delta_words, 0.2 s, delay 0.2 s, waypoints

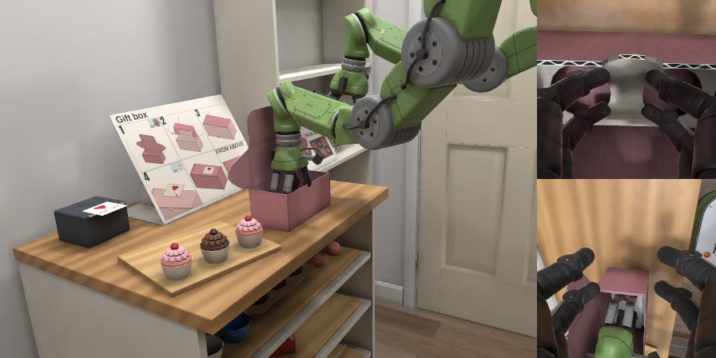R 181 228 1254, -18 98 11, 80 21 -56, 55, tips 18 -36 147, 18 35 147, -18 35 147, -18 -35 147. L 34 387 1112, 0 100 0, -57 0 -82, 30, tips 18 24 147, 18 -22 146, -18 -23 146, -18 23 146. Base. Camera 414, -2 28 96, 100 6 0

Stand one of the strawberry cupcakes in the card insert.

R cw 1 open 1t500499500i500500500m500500500r500500500 L open 25t500513500i500486500m500487500r500513500 B499500500
